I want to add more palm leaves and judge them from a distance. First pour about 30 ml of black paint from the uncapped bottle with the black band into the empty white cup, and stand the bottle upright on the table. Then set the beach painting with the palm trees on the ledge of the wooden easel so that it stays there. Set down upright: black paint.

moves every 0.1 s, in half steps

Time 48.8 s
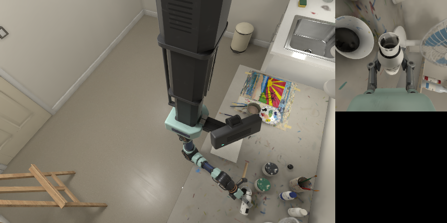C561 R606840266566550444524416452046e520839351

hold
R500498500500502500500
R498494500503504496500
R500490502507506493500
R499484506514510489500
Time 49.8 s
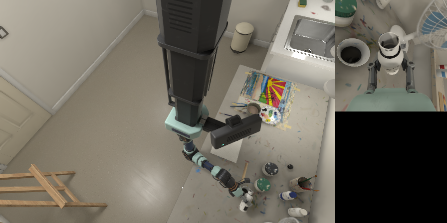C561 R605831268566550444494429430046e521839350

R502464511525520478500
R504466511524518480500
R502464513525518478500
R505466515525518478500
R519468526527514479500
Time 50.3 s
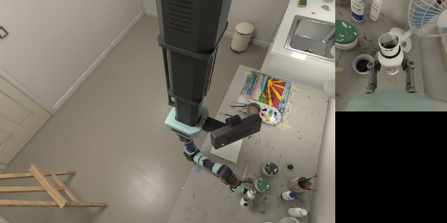C561 R606822272566550444470450419046e523839348

R537470538526508481500
R559480552525498485500
R577490564523490486500
R586496568521484488500
R586496570520482490500
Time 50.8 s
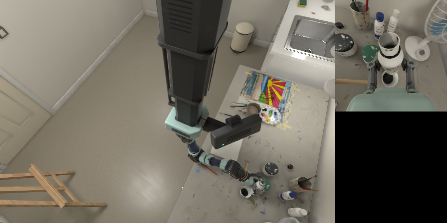C561 R622819286574552457468471410046e531837345

R584498568520482490500
R586498570520482490500
R586498570518484489500
R584500570516484491500
R584504570511484494500
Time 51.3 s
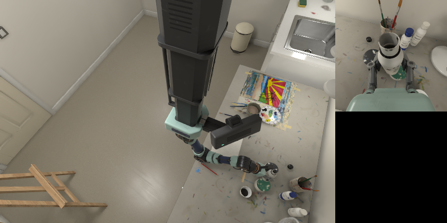C561 R646818306584551479481491402046e541834344

R584508568509484498500
R584510568506484499500
R583510567504484499500
R584510570504484499500
R584510570504484499500
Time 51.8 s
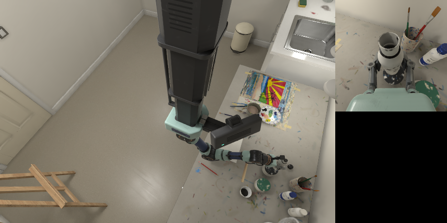C561 R669821324586551493494497400046e553830346

R584512568504484499500
R581518567504486499500
R577528564502488498500
R573540561500488498500
R572550557500488500500
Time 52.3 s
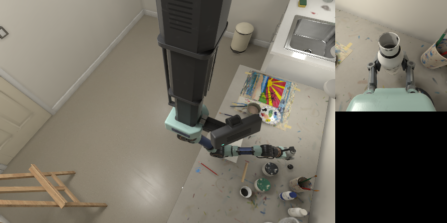C561 R688827340586550504505500400046e566822349

R569556554500490500500
R560556548500492500500
R547552540498494500500
R530546524498494500500
R516538511
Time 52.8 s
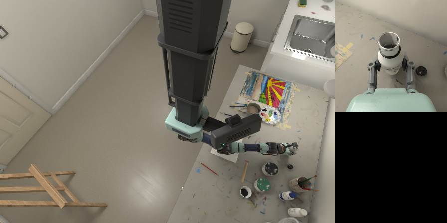C561 R703842352586551510512500401046e576814352

R504536501
R500530498
R498520498
hold
hold
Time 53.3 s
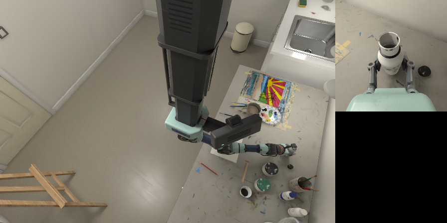C561 R703846352586550510512500401046e577813352

hold
R498500500500500500500
hold
R500500500
hold
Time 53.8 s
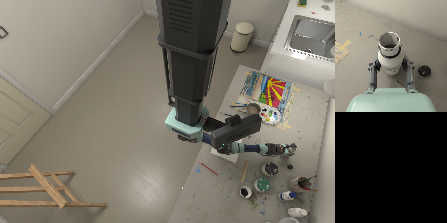C561 R703846352586550511512500401046e577813352

R500500500500500500533
hold
hold
hold
hold
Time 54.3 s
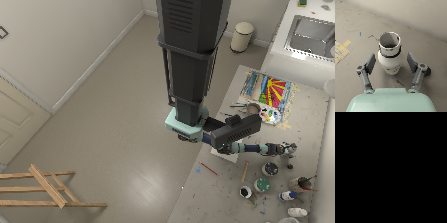C561 R703846352586550511512500401080e577813352

hold
hold
hold
hold
R488498498
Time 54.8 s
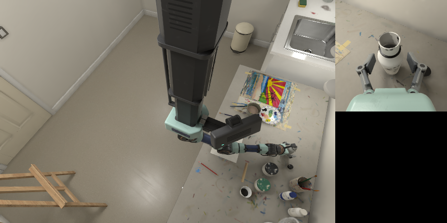C561 R703846352586550511512500401080e577813352

R473494495500500502500
R453482493
R438466492
R423456497500498500500
R415454506500494500500
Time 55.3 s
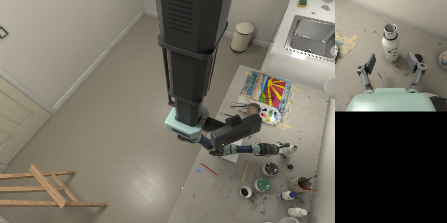C561 R687838350586551511513500401080e565823352

R413454519500492502500
R411456527499488504500
R412456534499486504500
R414456532499486504500
R416458534499486504500
